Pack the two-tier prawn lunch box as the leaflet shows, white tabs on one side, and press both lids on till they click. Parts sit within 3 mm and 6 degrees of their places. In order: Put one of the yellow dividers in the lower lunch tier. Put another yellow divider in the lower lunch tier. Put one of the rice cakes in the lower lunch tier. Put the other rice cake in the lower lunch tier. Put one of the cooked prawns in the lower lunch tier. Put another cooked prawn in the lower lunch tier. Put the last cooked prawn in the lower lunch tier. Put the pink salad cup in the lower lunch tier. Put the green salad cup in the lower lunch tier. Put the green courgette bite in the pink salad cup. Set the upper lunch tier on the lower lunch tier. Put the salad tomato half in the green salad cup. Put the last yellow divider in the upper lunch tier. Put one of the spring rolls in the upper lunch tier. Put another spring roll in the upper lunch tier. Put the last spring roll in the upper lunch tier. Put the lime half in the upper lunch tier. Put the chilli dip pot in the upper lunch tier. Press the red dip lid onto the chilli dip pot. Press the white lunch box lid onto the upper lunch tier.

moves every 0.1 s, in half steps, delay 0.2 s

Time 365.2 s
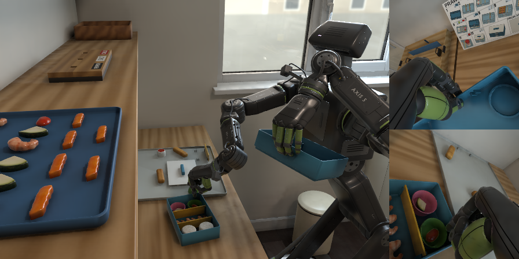C523 R503675495486599507411484542000t521544581i517547624m506544574r490540566l478539560e540618557 L557594431500600500580500560000t515460624i521448625m504447624r487448621l472449609e621586399

R501516503e507524495
R501514503e508526498
R503510504
R503506504
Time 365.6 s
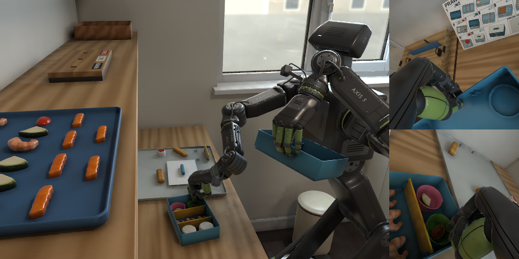C523 R503679494486599507411484542000t521544581i517547624m506544574r490540566l478539560e542621556 L557594431500600500580500560000t515460624i521448625m504447624r487448621l472449609e621586399

hold
hold
hold
R503500499
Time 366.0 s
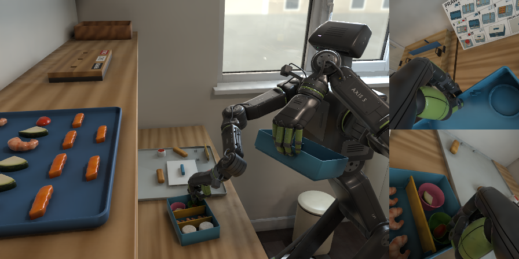C523 R503681494486599506411484542000t521545580i517547624m506544574r490540566l478539560e542623556 L557594431500600500580500560000t515460624i521448625m504447624r487448621l472449609e621586399

R504500497
R504498497
hold
hold
R503498502
